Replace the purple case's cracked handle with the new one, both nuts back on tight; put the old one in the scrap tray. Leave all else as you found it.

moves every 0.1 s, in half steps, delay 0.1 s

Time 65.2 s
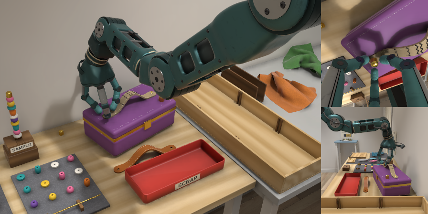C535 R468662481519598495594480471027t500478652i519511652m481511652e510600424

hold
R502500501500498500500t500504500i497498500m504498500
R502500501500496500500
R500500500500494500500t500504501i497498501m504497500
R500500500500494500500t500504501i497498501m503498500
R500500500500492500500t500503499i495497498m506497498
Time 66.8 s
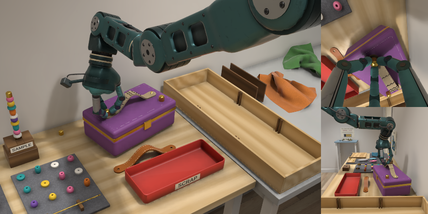C535 R468662481503598520513480597012t500485652i513507651m488507652e505588433

R502498501498376499500
R502498501498376499500
R502500501498374499500i486491491m515491491
R502500501500374500500i486491492m514491491
R502498501500376500500t500511494i486491492
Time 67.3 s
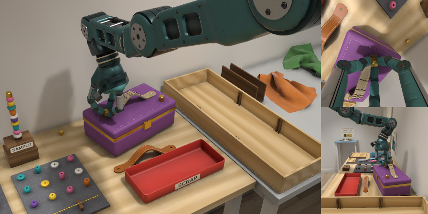C535 R468662481484598511418481554012t500485652i513507651m488507652e501584433

R502500501500376500500i487491492
R499500502499376497500
R499500502501376498500
R499500502500376500500i486490491
R499500502500376500500t500512494i485490490m515491490
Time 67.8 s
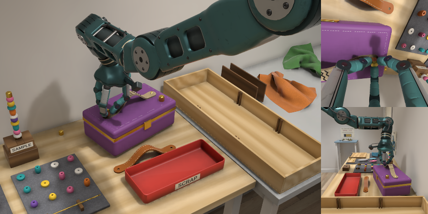C535 R468662481483598490415481451012t500485651i513507652m489507652e503593426

R499500502500376500500t500513494i484489490m516490490
R500500500500374500500i484489490
R500500500500384500500i484489490m516490489
R500500500500424500500i485489490
Rt500512494i486490491m516490490
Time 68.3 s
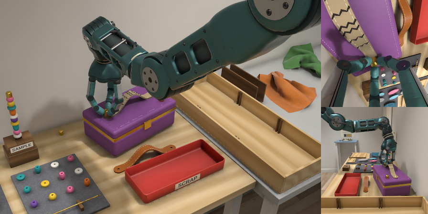C535 R468662481499598481493481402012t500485652i513507651m488507652e507600422

Rt500511494i486490491m515491490
Rt500509495i489492493m512492492
R502500501t500505498i494495497m507495496
R502496501500504500500t500502499i498498499m503498499
R502494501500516500500t500499500i501500500m501500500
R503494499500554500500t500499500m500500499
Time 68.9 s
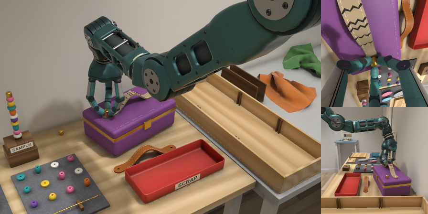C535 R468661481499598481491481402014t500484652i513508652m487508653e507600422

R504498497500596500500t500498500i502501500m499500499
R502500496500618500500t500498500i502501500m498501500
R501500498501622498500t500496500i504502500m495503500
R501498498501624498500t500496500i504502500m495503500
R501498498501624498500
